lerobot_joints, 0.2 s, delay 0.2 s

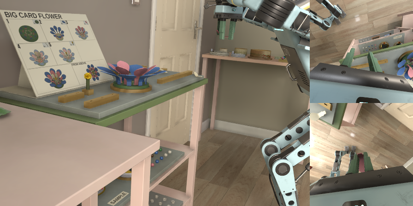R joints 137 46 -80 116 110 -104 53, 429 -199 1025, 0 0 -100, 34 -94 0, 15. L joints 133 49 -74 116 -72 108 -159, 430 219 1025, 0 0 -100, 77 64 0, 40. Torso joints 343. Base. Camera 557 1644 1085, 10 -96 -25, -99 -12 5
{"right_j1.pos": 137.3, "right_j2.pos": 46.4, "right_j3.pos": -79.9, "right_j4.pos": 116.0, "right_j5.pos": 109.7, "right_j6.pos": -104.3, "right_j7.pos": 53.4, "right_grip.pos": 14, "left_j1.pos": 132.7, "left_j2.pos": 49.0, "left_j3.pos": -74.3, "left_j4.pos": 116.2, "left_j5.pos": -72.1, "left_j6.pos": 107.9, "left_j7.pos": -159.0, "left_grip.pos": 37, "t1.pos": 343.2, "forward.pos": 0.0, "left.pos": 0.0, "turn_left.pos": 0.0}

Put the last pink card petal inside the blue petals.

{"right_j1.pos": 137.3, "right_j2.pos": 46.4, "right_j3.pos": -79.9, "right_j4.pos": 116.1, "right_j5.pos": 109.7, "right_j6.pos": -104.3, "right_j7.pos": 53.5, "right_grip.pos": 11, "left_j1.pos": 132.7, "left_j2.pos": 48.9, "left_j3.pos": -74.3, "left_j4.pos": 116.3, "left_j5.pos": -72.0, "left_j6.pos": 107.9, "left_j7.pos": -158.9, "left_grip.pos": 37, "t1.pos": 343.2, "forward.pos": 20.6, "left.pos": 44.3, "turn_left.pos": -1.6}
